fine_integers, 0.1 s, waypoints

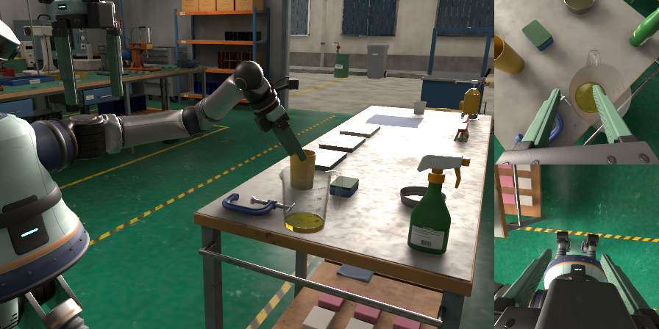R 346 26 1199, 0 0 -100, 0 -100 0, 80. L 497 492 1001, 37 39 -84, 78 -62 6, 52. Camera 894 -442 1297, -47 82 -31, 87 50 0
34624,2594,119918,-31407,0,-22,8000,49687,49190,100084,-25485,-12612,-7769,5166

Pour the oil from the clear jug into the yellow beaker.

34669,2580,120004,-31409,0,-4,8000,55035,51495,99794,-26063,-12710,-6351,6476
